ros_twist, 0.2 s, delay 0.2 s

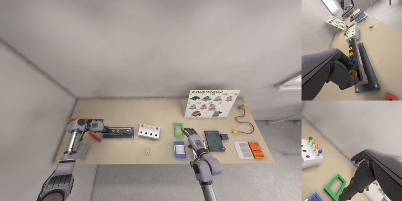R 324 -255 208, 33 9 -94, 91 25 34, 96, tips 15 -12 123, 26 105 124, 5 106 125, -16 106 122, -40 102 103. L 397 398 106, 0 1 -100, -27 96 1, 19, tips 17 -28 124, 22 -61 125, 5 -63 125, -12 -42 56, -28 -40 51. Base. Head 0 62. Camera 224 0 967, 47 0 -88, 0 -100 0

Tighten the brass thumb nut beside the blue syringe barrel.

right_twist: {linear: {x: 0.000, y: 0.000, z: 0.000}, angular: {x: 0.00, y: 0.00, z: 0.00}}
right_gripper: {position: 0.096}
right_thumb: {thumb_x: 0.000, thumb_y: 0.000, thumb_z: 0.000}
right_index: {index_x: 0.000, index_y: 0.000, index_z: 0.000}
right_middle: {middle_x: 0.000, middle_y: 0.000, middle_z: 0.000}
right_ring: {ring_x: 0.000, ring_y: 0.000, ring_z: 0.000}
right_little: {little_x: 0.000, little_y: 0.000, little_z: 0.000}
left_twist: {linear: {x: -0.002, y: -0.001, z: 0.005}, angular: {x: 0.01, y: 0.01, z: -1.79}}
left_gripper: {position: 0.004}
left_thumb: {thumb_x: 0.000, thumb_y: 0.033, thumb_z: 0.014}
left_index: {index_x: 0.004, index_y: -0.016, index_z: 0.007}
left_middle: {middle_x: 0.000, middle_y: -0.017, middle_z: 0.006}
left_ring: {ring_x: 0.000, ring_y: 0.000, ring_z: 0.000}
left_little: {little_x: 0.000, little_y: 0.000, little_z: 0.000}
cmd_vel: {linear: {x: 0.000, y: 0.000}, angular: {z: 0.00}}
head: {pan: 0.00, tilt: 0.00}
